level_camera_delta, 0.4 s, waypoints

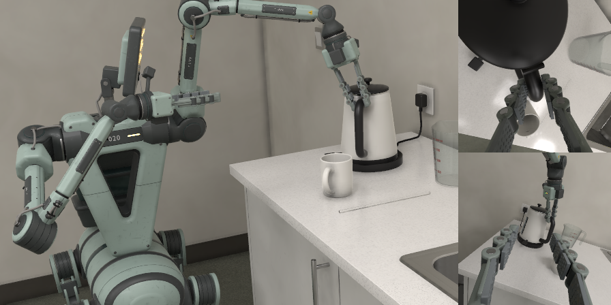R -85 375 1767, 89 4 46, 46 -6 -88, 53. L 309 440 1858, 30 94 -13, 86 -33 -38, 24. Camera 642, -2 28 96, 100 8 0

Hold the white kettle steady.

R586545532503502500500 L478499515501531500476
